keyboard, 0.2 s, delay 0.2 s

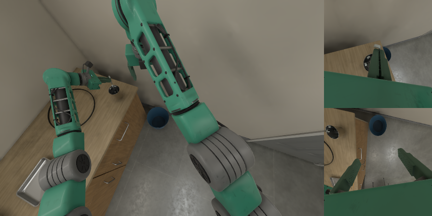R -61 389 301, 0 100 0, 100 0 8, 104. L -316 561 404, 56 68 47, 64 0 -77, 1. Base. Camera 1549, 0 93 36, 100 0 0

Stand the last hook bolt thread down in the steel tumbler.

L> d1 f14 w1 x1
